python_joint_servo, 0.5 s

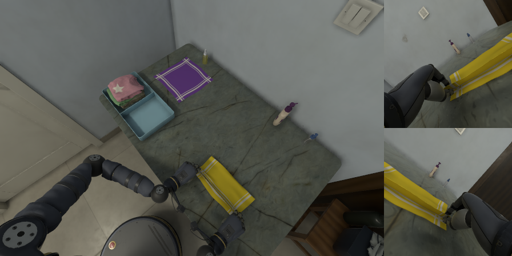R joints 39 39 -69 108 -21 -63 83, 600 -137 25, 57 0 -82, 82 0 57, 0, tips 14 40 124, 17 52 126, 6 45 64, -10 42 57, -22 41 52. L joints 41 36 -71 107 -21 -65 83, 600 111 25, 57 0 -82, -82 1 -57, 0, tips 15 -39 125, 16 -54 126, 6 -44 64, -10 -42 57, -22 -41 52. Torso joints 602. Base. Camera 469 -21 876, 27 35 -90, 76 -65 -2
right.servo_j([0.686, 0.683, -1.209, 1.881, -0.362, -1.098, 1.452])
right.gripper.move(0.000)
right.move_thumb(0.014, 0.040, 0.124)
right.move_index(0.017, 0.052, 0.126)
right.move_middle(0.006, 0.045, 0.064)
right.move_ring(-0.010, 0.042, 0.057)
right.move_little(-0.022, 0.041, 0.052)
left.servo_j([0.712, 0.620, -1.246, 1.859, -0.370, -1.141, 1.447])
left.gripper.move(0.000)
left.move_thumb(0.015, -0.039, 0.125)
left.move_index(0.016, -0.054, 0.126)
left.move_middle(0.006, -0.044, 0.064)
left.move_ring(-0.010, -0.042, 0.057)
left.move_little(-0.022, -0.041, 0.052)
torso.move(0.602)
base.move(0.000, 0.000, 0.000)

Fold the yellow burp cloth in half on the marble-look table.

right.servo_j([0.688, 0.689, -1.205, 1.897, -0.353, -1.107, 1.443])
right.gripper.move(0.027)
right.move_thumb(0.015, 0.017, 0.124)
right.move_index(0.015, 0.075, 0.126)
right.move_middle(0.006, 0.043, 0.074)
right.move_ring(-0.010, 0.040, 0.065)
right.move_little(-0.021, 0.040, 0.059)
left.servo_j([0.716, 0.623, -1.242, 1.873, -0.361, -1.150, 1.437])
left.gripper.move(0.028)
left.move_thumb(0.015, -0.017, 0.124)
left.move_index(0.015, -0.076, 0.125)
left.move_middle(0.006, -0.043, 0.073)
left.move_ring(-0.010, -0.041, 0.065)
left.move_little(-0.021, -0.040, 0.058)
